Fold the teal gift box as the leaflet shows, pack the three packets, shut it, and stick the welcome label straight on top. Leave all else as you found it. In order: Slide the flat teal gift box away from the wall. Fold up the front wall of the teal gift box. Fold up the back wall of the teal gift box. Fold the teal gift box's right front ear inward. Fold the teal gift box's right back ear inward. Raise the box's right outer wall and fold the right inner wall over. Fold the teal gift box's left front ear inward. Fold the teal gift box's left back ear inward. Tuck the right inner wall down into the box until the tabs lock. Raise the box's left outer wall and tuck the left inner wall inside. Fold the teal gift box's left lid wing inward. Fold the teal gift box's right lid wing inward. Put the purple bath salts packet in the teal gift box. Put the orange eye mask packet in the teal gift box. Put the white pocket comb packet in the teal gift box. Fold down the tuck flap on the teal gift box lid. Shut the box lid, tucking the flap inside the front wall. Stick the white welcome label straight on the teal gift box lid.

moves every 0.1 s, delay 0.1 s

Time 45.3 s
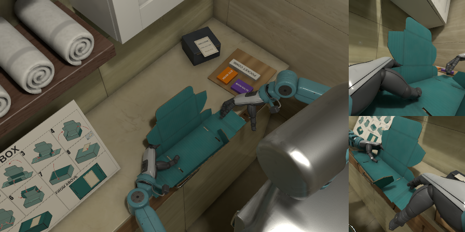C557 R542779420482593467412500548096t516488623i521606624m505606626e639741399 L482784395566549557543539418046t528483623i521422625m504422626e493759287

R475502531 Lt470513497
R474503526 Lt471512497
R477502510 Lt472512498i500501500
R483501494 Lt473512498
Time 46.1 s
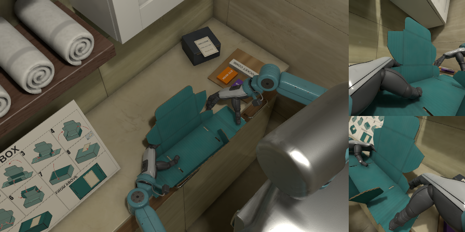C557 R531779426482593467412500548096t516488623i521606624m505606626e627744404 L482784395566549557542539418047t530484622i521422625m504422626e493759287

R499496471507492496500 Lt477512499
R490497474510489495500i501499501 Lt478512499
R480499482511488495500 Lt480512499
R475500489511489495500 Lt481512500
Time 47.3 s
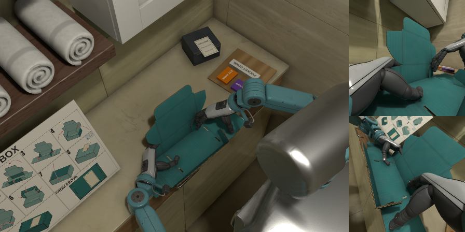C557 R521777413499600492403501523096t516488623i521606624m504605625e615747406 L482785395565551557542540418048t532484620i521421625m504422626e493759287

Rm499503499 Lt480507501
R502500501498502501500t499505502i500490502m500495500 Lt481506501
R508499501494506502500t499511501i500485501m500489500
R516499504490509503500t500512501m500487500 Li500502500
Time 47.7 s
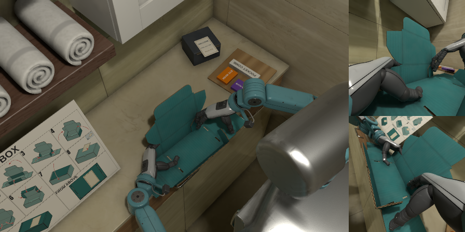C557 R522777413498600491403500524096t516489623i521604624m504605625e616747406 L482785395565551557541539418048t531484621i521421625m504422626e493759287

R522501509488510504500t500512500i500496500m500490500 Lt480505501
R520502515489511504500i500498500 Lt478505501
R514503521490510504500t500497500i500496500m500499500 Lt479504501
R514505521491508507500t500509501i499487500m500495500e519497493
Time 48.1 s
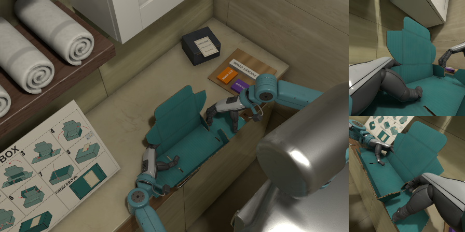C557 R529776416491597477407500537073t515504626i521592625m504591625e626745404 L482785395565551557541540418047t531483621i521421625m504422626e493759287

R522507517493506511500t500499499i500501500m500499500e530495485 Lt479504501i500503500
R530508513495504514500t500498498i500504500 Lt478503501
R532508511497504515500
R532509510497504515500t500499499 Lt477503501
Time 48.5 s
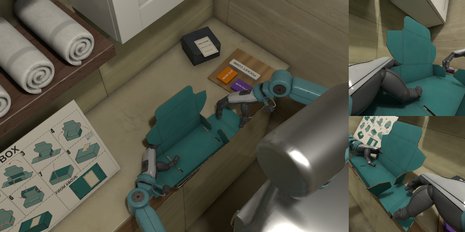C557 R538778422474591468412491546070t515504625i521588625m504589625e638742399 L482785395565551557541539418046t530483621i521422625m504422626e493759287

R532510507496504515500t500510501i500493501m500496500
R533512505496504515500t500502500i500500501m500501500e518502466 Lt476504501
R533514502496504515500t500500499i500501500m500501500e508512459
R530518498496504516500t500497499 Lt475505501
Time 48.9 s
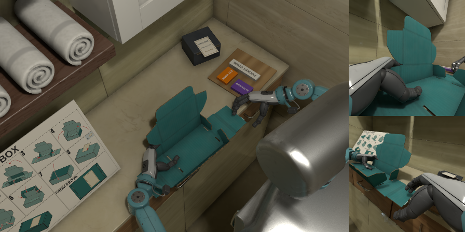C557 R553782426450580465420473553068t515505625i521588626m504589625e650741383 L482785395565550557541539418045t530482622i521422625m504422626e493759287

R526525494496504516500 Lt474505501
R515528492497503512500 Lt474506501
R501528492 Lt473506501
R491523492 Lt472507501
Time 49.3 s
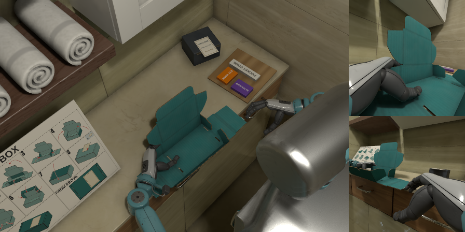C557 R562790423435567465429461559072t515503624i521590626m504590625e646747371 L482785395565550557541539418044t530481622i521422625m504422626e493759287

R488516492 Lt471508501
R490505495502497500500 Lt470509500
R494495501506491501500 Lt469510499
R496485505509486502500
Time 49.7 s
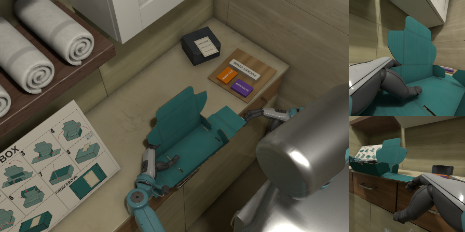C557 R558797420434566464428460557072t515503624i521590626m504590625e642751369 L482784394566550557541539418044t530481624i521422625m504422626e493759287

R495477506511485503500 Lt468511498
R492472505511485502500 Lt467512498
R489470503510485502500i500501500 Lt466512498
R484472502510485502500 Lt465513498i500502500
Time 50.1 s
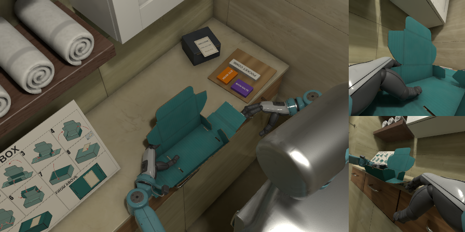C557 R556788421439570462421450535071t515503624i521589626m504590625e642749377 L482784395566549557542539418044t529481624i521422625m504422626e493759287

R480474501510485503500 Lt465513497
R476476500510485503500 Lt464514497i500501500
R473479499510485502500e487497527 Lt464514496
R470482497510485502500i501502499e482497527 Lt462514496
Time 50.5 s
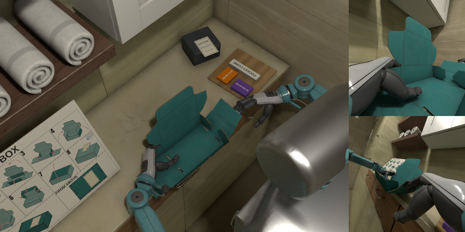C557 R549777421445573460418444509071t515503624i521590626m504590625e639748387 L482784395566549557542539418045t528482624i521422625m504422626e493759287

R467485496510485503500e477500525 Lt463515496
R473490497508489502500
R486496499504494501500
Ri500502500
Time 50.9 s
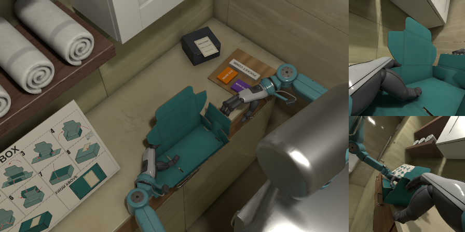C557 R537770419451578460420442484072t515503624i522590625m504590625e630748397 L482784395566549557542539418046t528483624i521422625m504422626e493759287

hold
R498501501 Li501500500
R496500501500500500500t500504500i500496500m500497500
R484498497503496500500t500510500i499490500m500492500 Lt464515496
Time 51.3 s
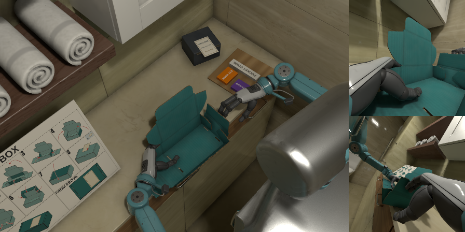C557 R536770419451578460421441482072t515503624i522590625m504590625e629748398 L482784395566549557542539418046t528483624i521422625m504422626e493759287

R472497493506492501500t500513500i499487500m500488500
R468498493508490502500t500512500i500488500m500488500 Lt462515495
R471502493508489502500t500509500i500495500m500494500 Lt464515496
R474504493508488502500t500503500i500497500m500495500 Lt464514495
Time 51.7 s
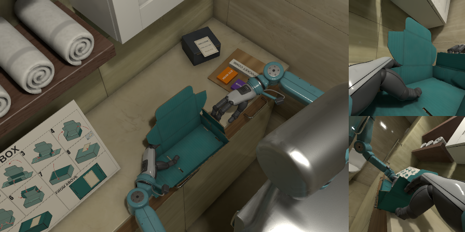C557 R527769416454580461424442470047t515515624i521576625m504579625e621748401 L482784395566549557542539418047t527484624i521422626m504422626e493759287

R477507494508488501500t500502500i500500501m500497500 Lt464514495
R480509495508489501500t500501500i500499501m500499500 Lt464513495
R483511496508490502500t501510498i500494499m500498499
R490509498504493503500t501519496i500489497m500495499 Lt463512495
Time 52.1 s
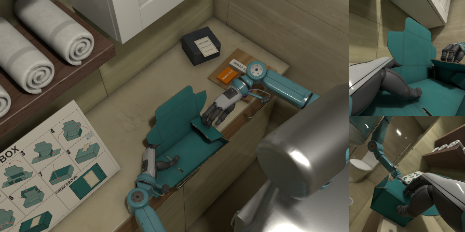C557 R519770413458583463433444451038t515519624i521572625m505572625e610748406 L482784395566549557543538418047t527484623i521422625m504422626e493759287

R495507500t500499501i500503501m500501501 Lt464512495
R497508501502500497500i500506501 Lt466513495
R497511499506501492500t499493501 Lt467513495i500501499
R497514499508501490500m499502501 Lt468513496
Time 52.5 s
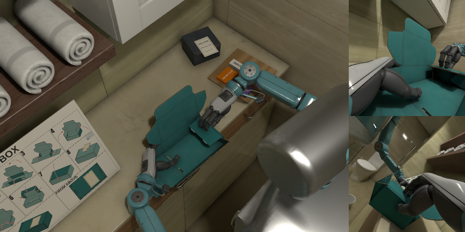C557 R516772412459584464437445444034t516522624i521572625m505572624e606748406 L482784395566548557543538418047t528484623i521421625m504422626e493759287

R497514499508500490500i499500500m499501501 Lt469513496
R497516499507500490500i500499500 Lt470512496
R498519500506500490500t500503500m500500501 Lt471512497
R500519500504501492500t501508499i500495499m500497500 Lt472512498i501502501
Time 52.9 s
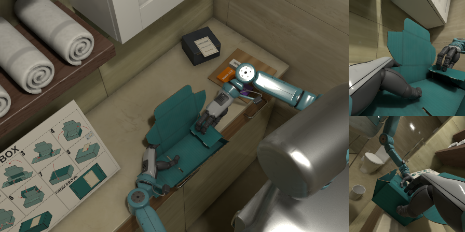C557 R515775412468591474432459439044t515518624i521576625m504578625e606747408 L482784395566549557543539418047t528484622i521421625m504422626e493759287

Lt473511498i501503501
Lt474511498
Lt475511498
Lt476511498i501504500
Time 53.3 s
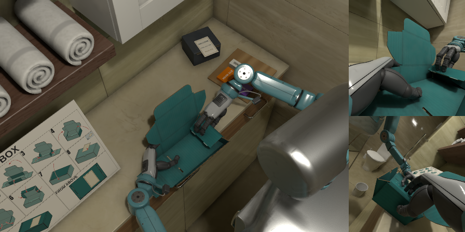C557 R515776412471593476430462439044t515520624i521578625m504581625e605746409 L482784395566549558543539418048t529484622i521420625m504422626e493759287

R500516500 L500511498t476519498i501494501m500491500
R499514500 L497502498t476526497i501486500m500485500e494499493
R498513500 L494497495497502506500t478533497i501479499m500481500
R499513500502500496500 L491496492492504509500t481538495i502474496m500482500
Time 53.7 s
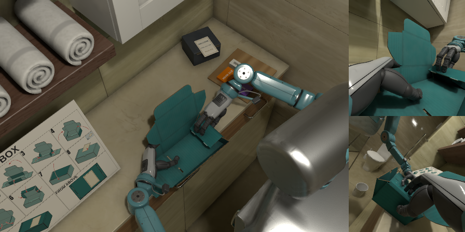C557 R515776412471593476430463439044t515520624i522578625m504581625e605747409 L481783395565550557542538418063t526490623i521412626m504411626e492759286

R499513500 L491500488487505511500t484536491i501478494m500485499
L492501487485505511500t487530489i501486494
L491500486485505511500t488521489i500495497
L488498486485504511500t491504497i499499500m500499500
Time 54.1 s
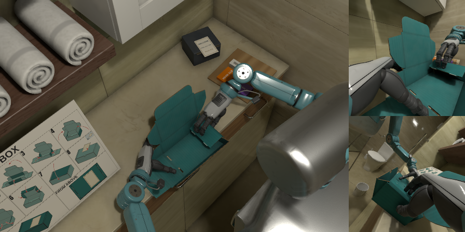C557 R515775412472593476431463438044t516520624i522578625m504580625e605746409 L478781390561567542534526409096t518524618i522387620m504394625e482755282

L485496484486502512500t499484507i499507504m500502501
L481496480487499512500t502473511i499513505m500505501
L479496476487497512500t503471509i499515505m500507501
L479496475487496512500
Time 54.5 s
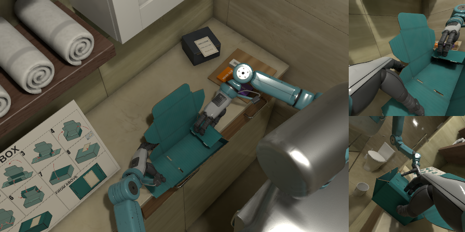C557 R515775412472593476431463438044t516519624i522578625m504580625e605746409 L471780381550583526530512405096t514510624i521395624m504397626e473750277

L486496473488496511500t501507498i500497499m500496499
L497497469490495508500i500493498m500494499
L510498465493496505500t500513497i501493498
L522500464496499502500i500498500
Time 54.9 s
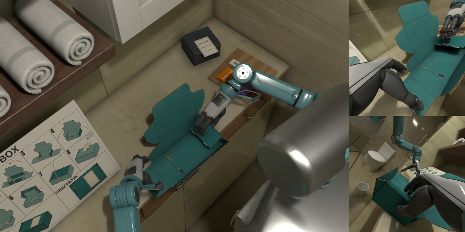C557 R515775412472593476431463438044t516519624i522578625m504580625e605746409 L469778366535593514536501407096t515511623i521394624m504394625e469746266

L529501463
L531502463
L530502464
L530502464
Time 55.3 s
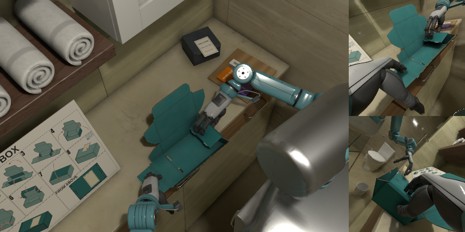C557 R515775412472593476431463438044t516519624i522578625m504580625e605746409 L480778352535593513535500407096t515512623i521394624m504394625e472745254

L528501471
L525501483
L520504498
L516508510
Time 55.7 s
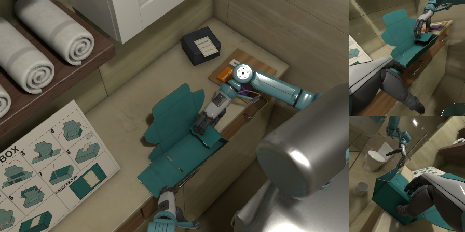C557 R515775412472593476431463438044t516519624i522578625m504580625e605746409 L492778342535593513535500406096t515512623i521394624m504394625e478743241

L507507516
L494499517
L487492520
L488488526499500501500
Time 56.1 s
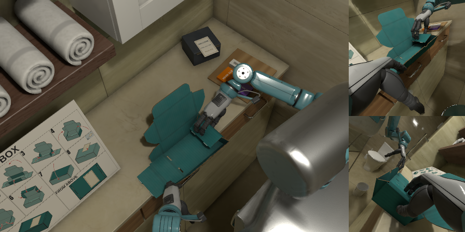C557 R515775412472593476431463438044t516519624i522577625m504580625e605746409 L493779349535593512535499406096t515512623i521395624m504394625e479748249

L496489531499500503500
L506490533498500506500
L516495528498500507500
L522500520498500507500i501498499
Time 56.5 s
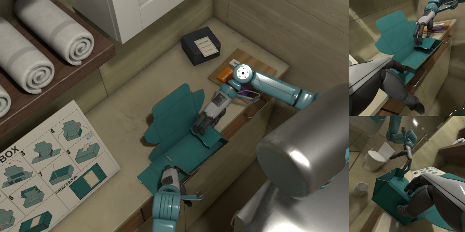C557 R515775412472593476431463438044t516519624i522577625m504580625e605746409 L493775360529595510535499406096t515512623i520396625m504394625e478751261

L524504512498500506500i501498499
L522505506498500505500
L518505502498500503500i501496499
L514505499499500502500
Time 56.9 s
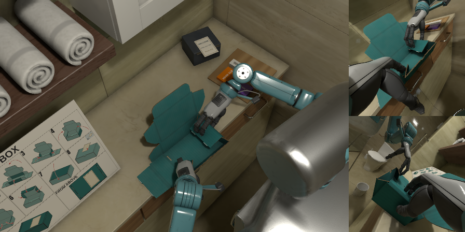C557 R515775412472593476431463438044t516519624i522578625m504580625e605746409 L502776364521597507536499407096t515512623i520397625m504394625e484756272

L508504499i502495498
L503503499
L493500501500500499500
L480495502501500497500
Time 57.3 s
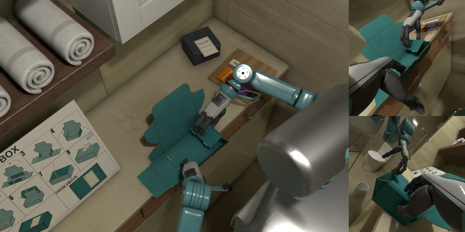C557 R515775412472593476431463438044t516519624i522577625m504580625e605746409 L506777364520598507536500407096t515512623i522395624m504394625e486757272

L470493499502500494500
L468495492502500493500i500498499
L472500485502500493500i499499499
L479504480502500494500
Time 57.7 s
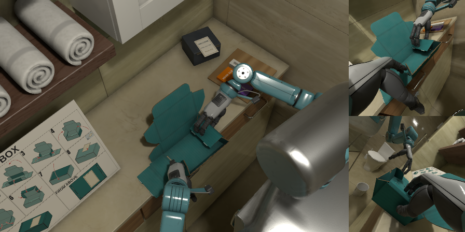C557 R515775412472593476431463438044t516519624i522577625m504580625e605746409 L495774361528596510536499407096t515512623i522396625m504394625e480754268

L479506485502500495500
L473507499
L466508510501500498500
L464507514501500498500
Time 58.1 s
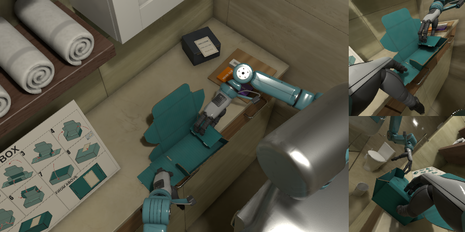C557 R515775412472593476431463438044t516519624i522578625m504580625e605746409 L483777358534593512535500406096t515512623i521398625m504394625e474748259

L471505511500500498500
L485503506500500499500
hold
hold
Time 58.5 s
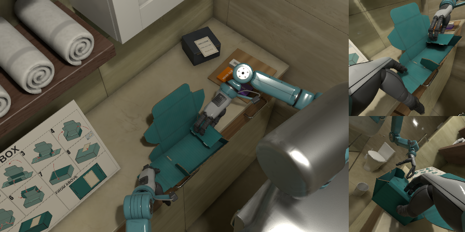C557 R515775412472593476431463438044t516519624i522577625m504580625e605746409 L476778361535593513535499406096t515512623i521398625m504394625e472747261

L499501501
hold
hold
L499502501
L498502502
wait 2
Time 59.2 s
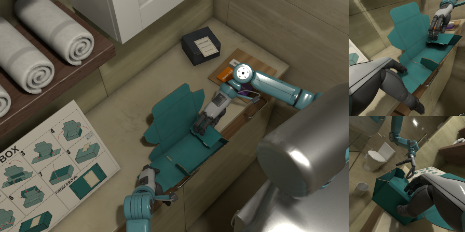C557 R515775412472593476431463438044t516519624i522577625m504580625e605746409 L476779361535593513535499407096t515512623i521398625m504394625e472747261

hold
L486501512
L473502523
L470503530
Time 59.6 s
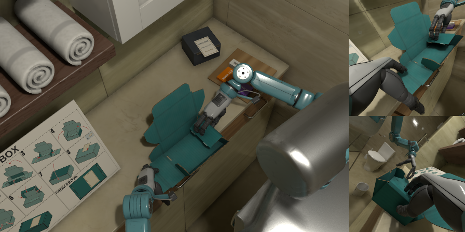C557 R515775412472593476431463438044t516519624i522577625m504580625e605746409 L474779362535593513535500407096t515512623i521398626m504394625e471747262

L477504530
L494502525
L509501516
L514499503
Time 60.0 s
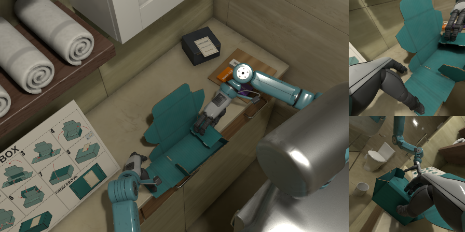C557 R515775412472593476431463438044t516519624i522577625m504580625e605746409 L465779374535593513535499406096t515512623i521398626m504394625e468746275

L514497492
L519495487499501502500i501495498
L525495488498504504500i501494498
L528495497497508508500i501494498
